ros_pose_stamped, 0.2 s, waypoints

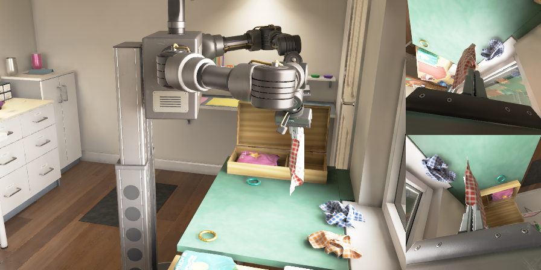R 465 -153 323, 21 56 -80, -94 33 -2, 2. L 499 17 343, 7 -48 -87, 99 16 -1, 2. Base. Camera 209 -1473 742, -4 95 -31, 100 4 1
right_pose: {position: {x: 0.4648, y: -0.1528, z: 0.3232}, orientation: {x: -0.551, y: 0.772, z: 0.176, w: 0.263}}
right_gripper: {position: 0.0018}
left_pose: {position: {x: 0.4987, y: 0.0168, z: 0.3428}, orientation: {x: 0.625, y: 0.739, z: -0.165, w: 0.189}}
left_gripper: {position: 0.0018}
base: {forward: 0.0000, left: 0.0000, turn_left: 0.000}

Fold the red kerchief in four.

right_pose: {position: {x: 0.4674, y: -0.1593, z: 0.3430}, orientation: {x: -0.594, y: 0.755, z: 0.169, w: 0.219}}
right_gripper: {position: 0.0033}
left_pose: {position: {x: 0.4995, y: 0.0175, z: 0.3415}, orientation: {x: 0.652, y: 0.714, z: -0.156, w: 0.202}}
left_gripper: {position: 0.0029}
base: {forward: -0.0002, left: 0.0000, turn_left: 0.000}
